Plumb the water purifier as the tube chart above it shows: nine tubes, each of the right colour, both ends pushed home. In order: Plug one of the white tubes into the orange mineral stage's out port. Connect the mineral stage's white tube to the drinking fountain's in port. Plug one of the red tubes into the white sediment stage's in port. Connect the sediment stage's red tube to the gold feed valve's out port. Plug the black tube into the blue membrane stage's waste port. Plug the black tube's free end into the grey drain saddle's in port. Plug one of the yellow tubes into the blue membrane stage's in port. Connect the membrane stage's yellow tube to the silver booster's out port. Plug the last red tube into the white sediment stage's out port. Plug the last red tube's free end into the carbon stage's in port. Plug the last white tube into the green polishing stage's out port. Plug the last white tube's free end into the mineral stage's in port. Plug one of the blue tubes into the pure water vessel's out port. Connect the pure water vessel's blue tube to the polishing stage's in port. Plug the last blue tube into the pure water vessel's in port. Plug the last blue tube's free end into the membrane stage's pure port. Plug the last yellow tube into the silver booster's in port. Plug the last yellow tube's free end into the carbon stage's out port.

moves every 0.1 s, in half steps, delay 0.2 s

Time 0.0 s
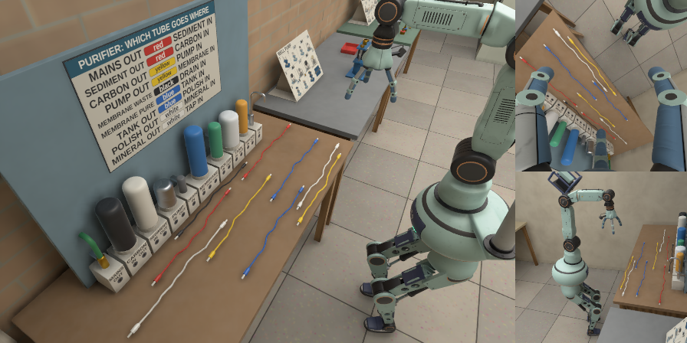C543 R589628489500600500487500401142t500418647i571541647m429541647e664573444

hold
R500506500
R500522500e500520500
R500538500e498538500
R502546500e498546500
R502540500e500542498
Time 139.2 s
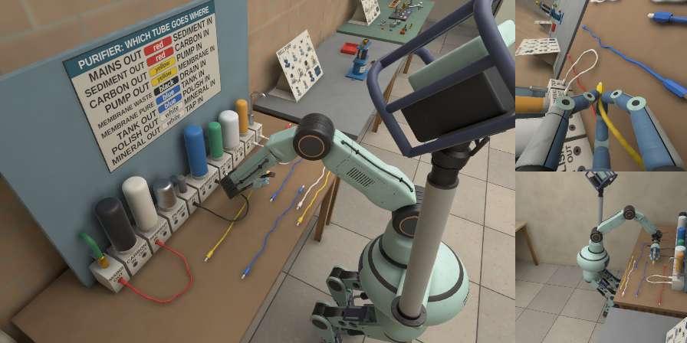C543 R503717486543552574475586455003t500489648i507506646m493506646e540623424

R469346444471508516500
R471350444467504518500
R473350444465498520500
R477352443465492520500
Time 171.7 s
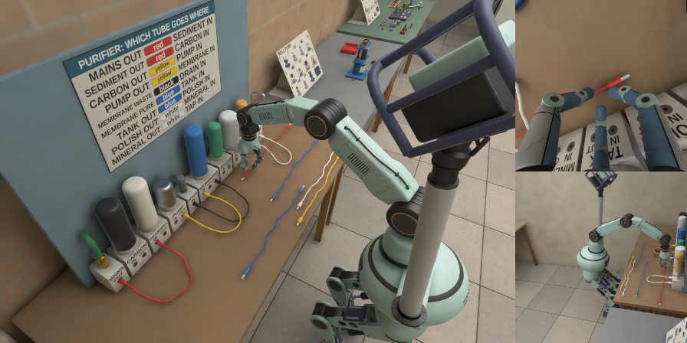C543 R489729509499600497400499499026t500479646i518511647m482510647e549634456

Ri513507501
Ri513507501
Ri513507500
Ri513507499
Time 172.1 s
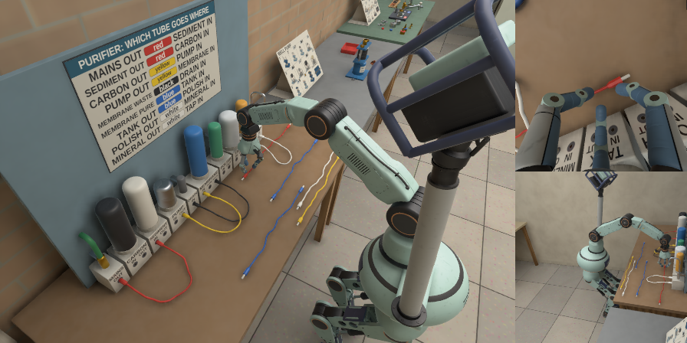C543 R489730509499600497400499499035t500479646i530518647m482510647e549634456

Ri509505499
hold
hold
hold
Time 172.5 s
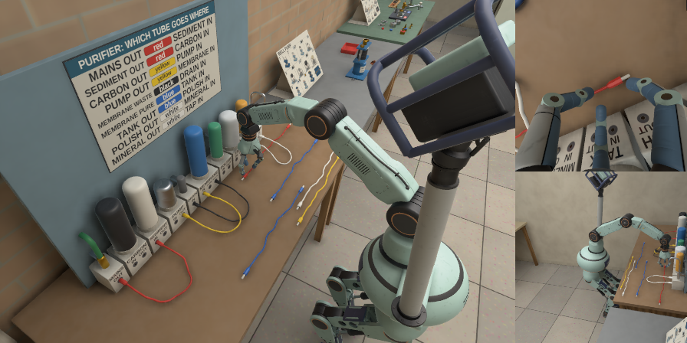C543 R489730509499600497400499499045t500479646i544525647m482510647e549634456

R498516502
R496532502500502500500
R496538502
R498530502
R500518500
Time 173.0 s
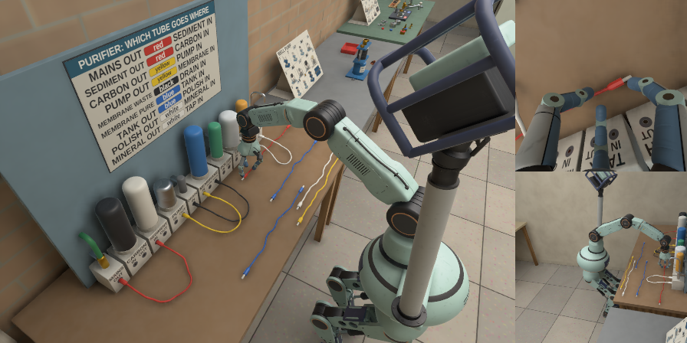C543 R488734509499600497400499500046t500479646i545526647m482510647e548637457

hold
Ri499500500
hold
Rt500506500i499500500m505497500
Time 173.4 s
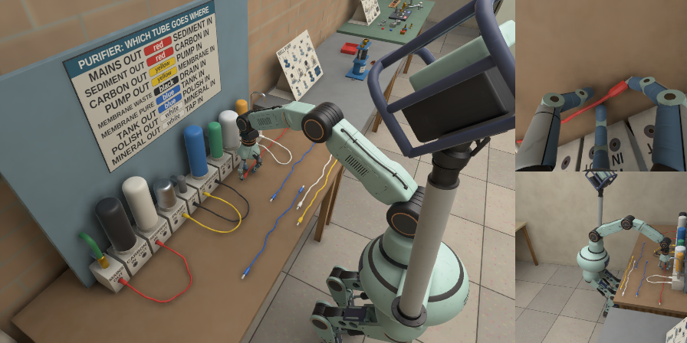C543 R488737509498600497400498500047t500479646i546527646m482510647e548638457

Rt500513500i497498501m509495500
R500502500t500513499i496497501m509495500
Rm509495498
Ri495496500
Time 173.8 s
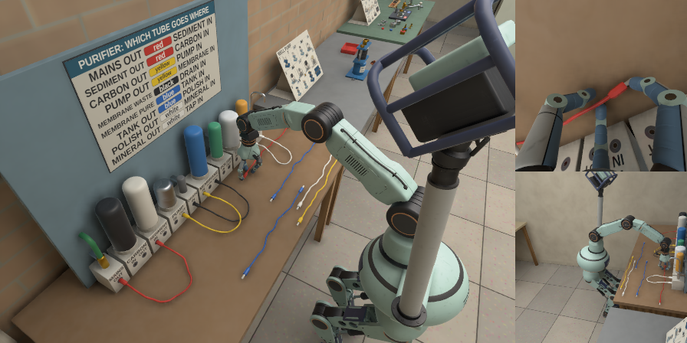C543 R488737509498600497400498500038t500488647i546527647m487507647e548638457

hold
Ri494495500
Ri494495499
hold
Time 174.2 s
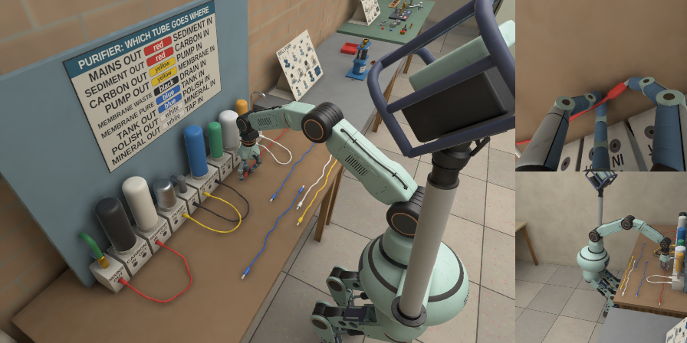C543 R488737509498600497400498500032t500492646i546527647m491505647e548638457

Ri493495499
hold
Ri493496499
Ri493497500
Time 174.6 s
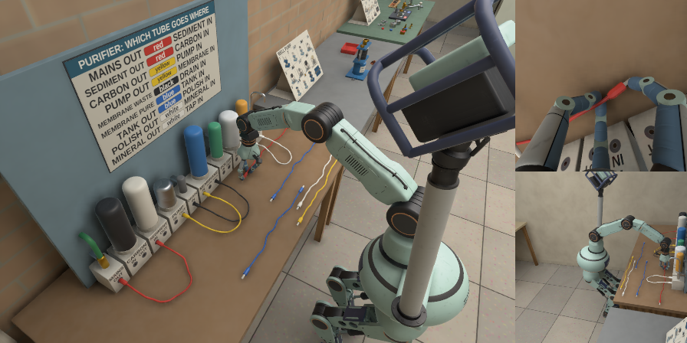C543 R488737509498600497400498500032t500492646i546526646m491505647e548638457

hold
R502500502498500502500i493498501
R502498502492500508500
R502496504479500515500i494498501
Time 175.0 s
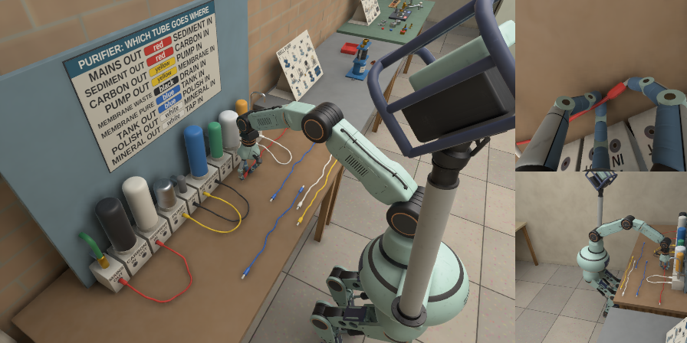C543 R488737509498600496400498500031t500492646i545526646m491505647e548638457

R504492504469498522500i499500501
R504490506464498530500i504502500
R506490506462498536500i509503499
R506488508458498540500i506502499
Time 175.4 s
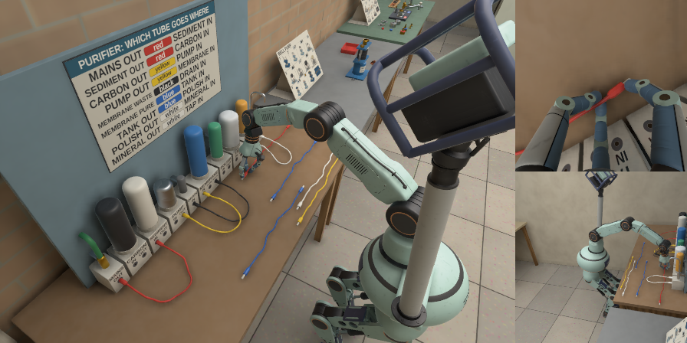C543 R488736509486597479401485501028t500492646i541525648m491505647e552641464

R506488508454500541500i502500499
R504490508449500545500
R504490506447498547500
R506492506458496542500i499500500
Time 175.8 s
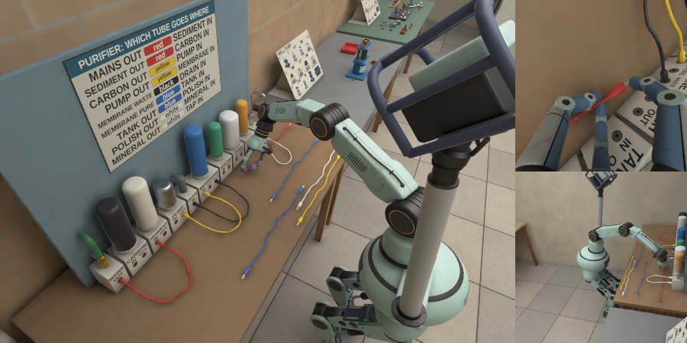C543 R489733510460577451409459509032t500492646i546527646m491505647e559653475

R506494502470496534500
R502496500483496523500
hold
hold
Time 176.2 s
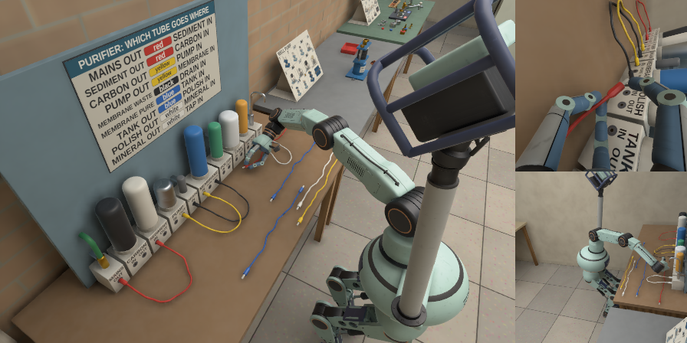C543 R489730510444548432423440521031t500492646i546526646m492505647e563669482

hold
hold
Ri486492500
Ri493496504
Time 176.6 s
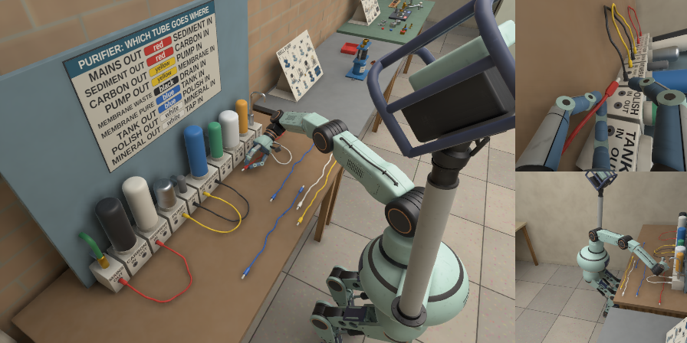C543 R489730510444546431424439521030t500492646i545527646m492505646e563670482

Ri493496504
Ri493496503
Ri489493501
Ri488493500
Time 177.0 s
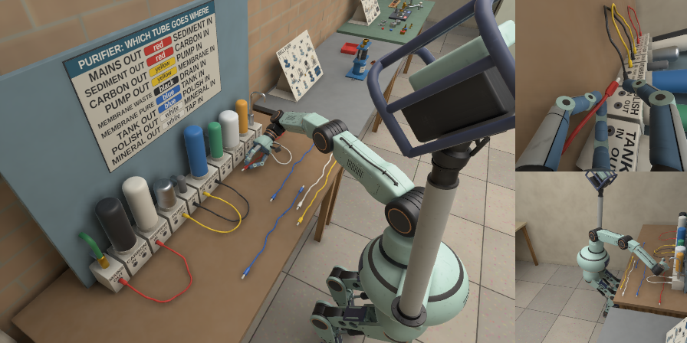C543 R489730510444546431424439521024t500492646i537522650m492505646e563670482

Ri487493499
Ri487493498
Ri487492498
Ri487492497
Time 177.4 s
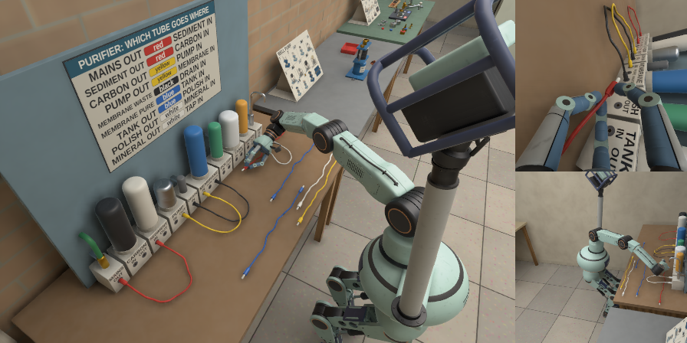C543 R489730510444546431424439521015t500492646i525515650m492505646e563670482

hold
Ri489494496
Ri488493494
Ri486492492
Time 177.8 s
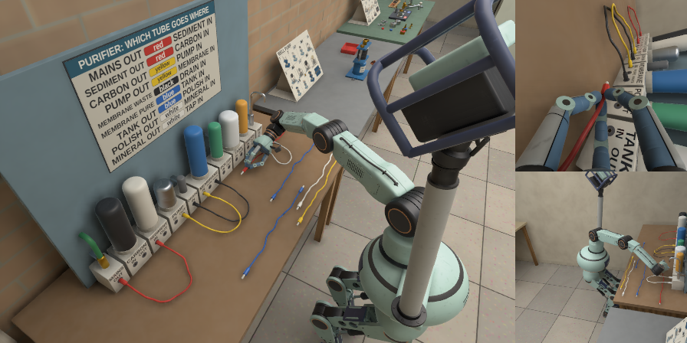C543 R489730510444546431424439521005t500492646i512507648m492505646e563670482

R506488492498500496500i486492491
R513468481495500488500
R514432467495496478500i493496495
R508396456500492470500i496498497
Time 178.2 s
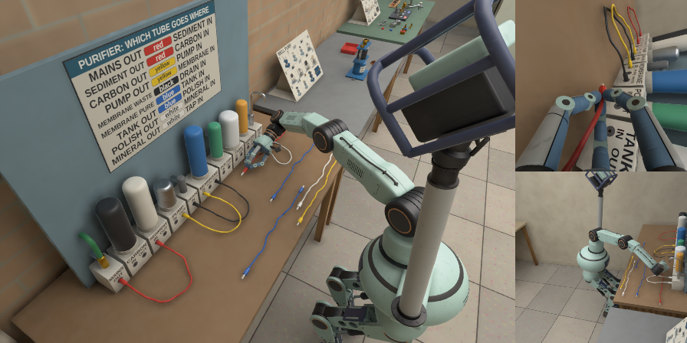C543 R490729509444546431423440522003t500492646i510505648m491504646e563668481

R503366448508490466500
R499346444514488465500i495498497
R493338444522490465500i493497496
R487338445530492470500i491496495
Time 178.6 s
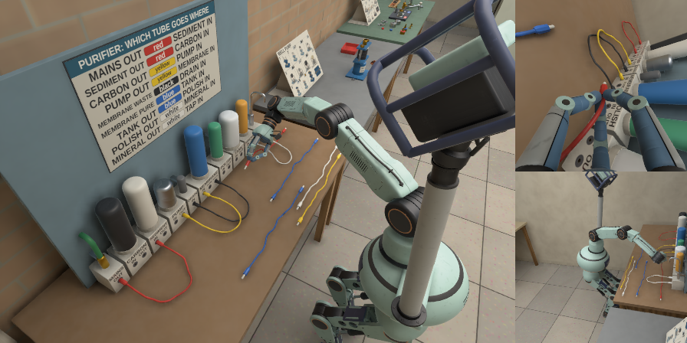C543 R492705499459558430411458517004t500492646i511506647m491504646e561640471

R483336447536496474500i489495494
R479340447537500480500i488495494
R482360437535508482500i487494493
R485384419529518482500i486494493
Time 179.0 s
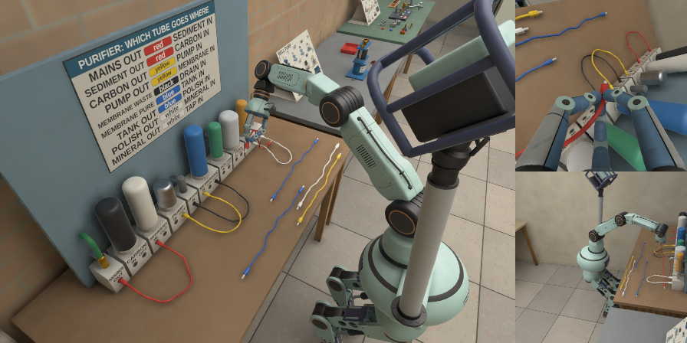C543 R489670488476580445403476506004t500492646i510506647m491504646e561620455

R492418393523526481500i485494492
R497452370517532481500i485494492
R506474354513532485500
R511486348512530493500
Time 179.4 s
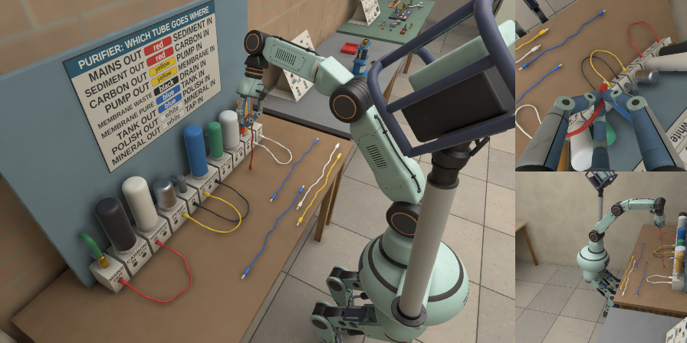C543 R487649469482592466402488517004t500491646i508505647m489503647e567603434

R513490344514528501500i486495491
R515488343512524507500i488495492
R517488341509518513500i489496492
R517490343505514516500i490497493
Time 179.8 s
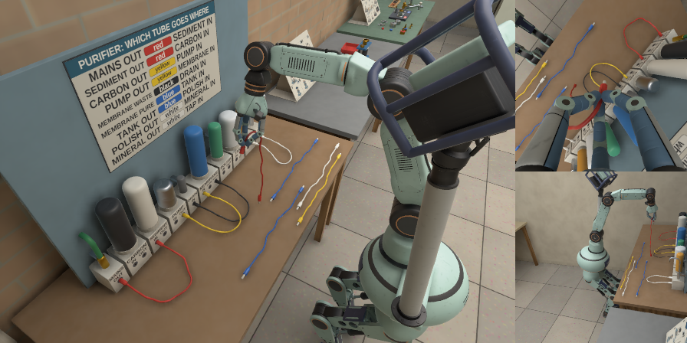C543 R488646435479596480408488538003t500491646i508504647m489503647e585589415

R517492347499512520500i491497494
R515492347493510524500
R515492345487506525500i492497496
R517492345482504527500i493497497
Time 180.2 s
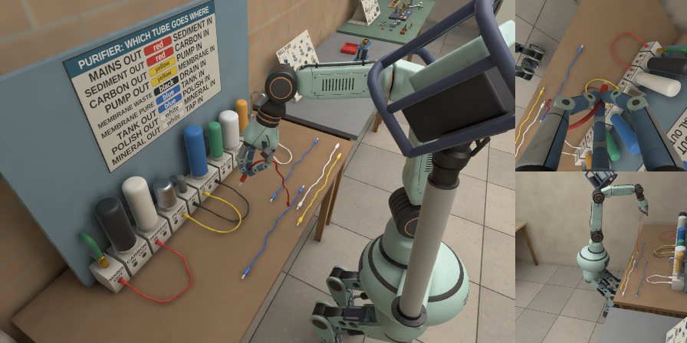C543 R492644401465593486415475547003t500491646i508505646m489503647e603585411

R514496351477502525500i494497498
R512502354473498522500
R507526380471498516500i496497499
R499556416471500512500i497497499
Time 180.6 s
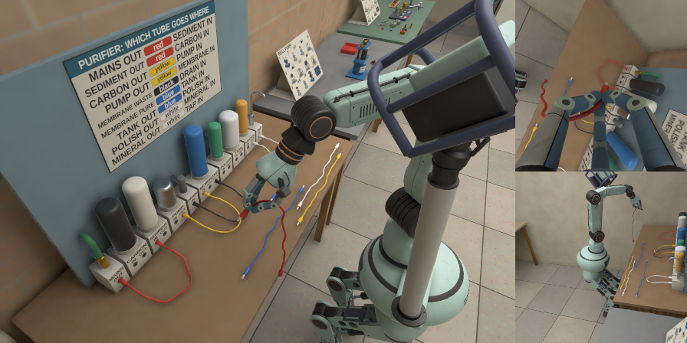C543 R495642368447582477423465553003t500491646i507505646m489503647e609586415

R488592455474506507500i498497499
R483620487476514501500i500498499
R473630513476522499500i501498499
R464624530478530501500i502499499
